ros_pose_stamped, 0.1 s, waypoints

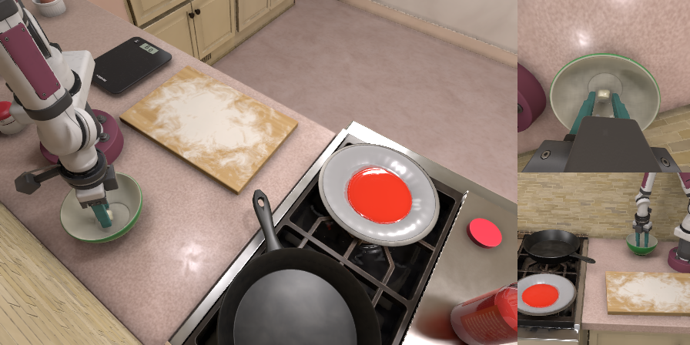R 77 -206 32, -15 0 -99, 22 -97 -3, 31. Camera 325 -533 610, 10 55 -83, 99 -14 3
pose: {position: {x: 0.0769, y: -0.2055, z: 0.0323}, orientation: {x: -0.991, y: -0.113, z: 0.076, w: 0.008}}
gripper: {position: 0.0310}

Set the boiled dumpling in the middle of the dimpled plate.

pose: {position: {x: 0.0771, y: -0.2050, z: 0.0263}, orientation: {x: -0.991, y: -0.113, z: 0.072, w: 0.010}}
